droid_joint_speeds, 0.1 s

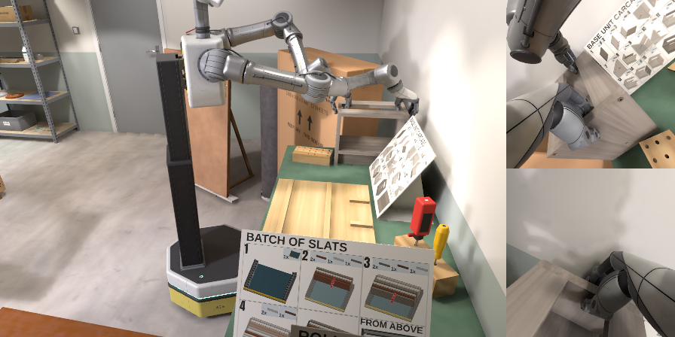R joints 69 35 -56 50 48 -58 62, 913 -286 969, 9 20 -98, 91 -42 0, 14, tips 15 32 134, 25 62 136, 7 62 135, -11 62 131. L joints 107 15 -110 93 58 -53 92, 652 -169 972, 7 14 -99, -91 41 -1, 14, tips 16 -34 134, 26 -64 136, 6 -64 136, -12 -64 131. Torso joints 861. Base. Camera -63 -1677 1509, 17 88 -45, 98 -20 -3

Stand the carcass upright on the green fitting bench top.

[0.00, 0.00, 0.00, 0.00, 0.00, 0.00, 0.00, 0.84, 0.000, -0.022, 0.000, 0.000, 0.034, 0.002, -0.001, 0.029, 0.000, -0.002, 0.029, 0.000, 0.00, 0.00, 0.00, 0.00, 0.00, 0.00, 0.00, 0.84, -0.006, 0.028, -0.005, 0.001, -0.028, 0.000, -0.001, -0.028, 0.000, 0.000, -0.032, 0.004, 0.000, 0.000, 0.000, 0.00]
